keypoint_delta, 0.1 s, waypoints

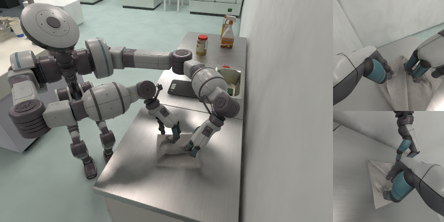R 9 755 695, 0 100 1, 77 0 -64, 43, tips 20 26 153, 31 89 155, 5 90 155. L 99 745 600, -33 93 16, 44 0 90, 0, tips 20 -51 153, 31 -63 155, 4 -59 154. Camera 805, 0 66 75, 100 0 0

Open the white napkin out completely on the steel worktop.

R498503501503500499497501506t501501500i499500500m501499499 L500500500502500504498500496t506465483i497525487m503511494
